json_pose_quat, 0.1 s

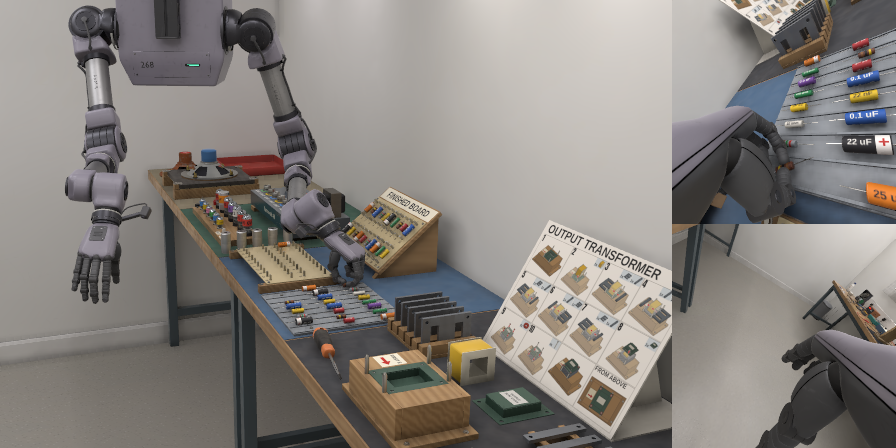R 621 -38 901, 0 -1 -100, 100 0 0, 96, tips 15 -12 123, 26 105 124, 5 106 125, -16 106 122, -40 102 103. L 333 481 809, 3 3 -100, -47 -88 -4, 0, tips 16 -37 107, 22 -55 109, 5 -43 71, -11 -40 63, -27 -38 57. Base. Camera 2290 503 1516, -96 -3 -27, -3 100 1
{"right": {"position": [0.621, -0.038, 0.901], "rotation": [0.005, 0.707, 0.707, -0.003], "gripper": 0.096, "thumb": [0.015, -0.012, 0.123], "index": [0.026, 0.105, 0.124], "middle": [0.005, 0.106, 0.125], "ring": [-0.016, 0.106, 0.122], "little": [-0.040, 0.102, 0.103]}, "left": {"position": [0.333, 0.481, 0.809], "rotation": [0.018, -0.970, 0.241, -0.013], "gripper": 0.000, "thumb": [0.016, -0.037, 0.107], "index": [0.022, -0.055, 0.109], "middle": [0.005, -0.043, 0.071], "ring": [-0.011, -0.040, 0.063], "little": [-0.027, -0.038, 0.057]}, "base": [0.000, 0.000, 0.000]}

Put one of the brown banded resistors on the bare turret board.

{"left": {"position": [0.333, 0.481, 0.820], "thumb": [0.017, -0.042, 0.105], "index": [0.021, -0.049, 0.106], "middle": [0.005, -0.043, 0.068], "ring": [-0.011, -0.040, 0.060], "little": [-0.027, -0.038, 0.055]}}
